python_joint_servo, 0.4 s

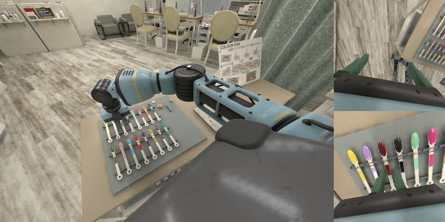R joints 116 13 -97 67 88 -82 62, 603 -72 26, -1 -2 -100, -13 -99 2, 24. L joints 146 59 -85 114 -67 108 -120, 423 287 301, 0 0 -100, 0 -100 0, 110. Torso joints 346. Base. Head -37 47. Camera 198 -48 486, 54 -41 -73, -61 -79 0
right.servo_j([2.026, 0.226, -1.686, 1.169, 1.536, -1.429, 1.083])
right.gripper.move(0.024)
left.servo_j([2.547, 1.030, -1.483, 1.994, -1.166, 1.885, -2.102])
left.gripper.move(0.110)
torso.move(0.346)
base.move(0.000, 0.000, 0.000)
head.move(-0.652, 0.820)

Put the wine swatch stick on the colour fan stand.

right.servo_j([2.025, 0.225, -1.686, 1.165, 1.536, -1.429, 1.081])
right.gripper.move(0.000)
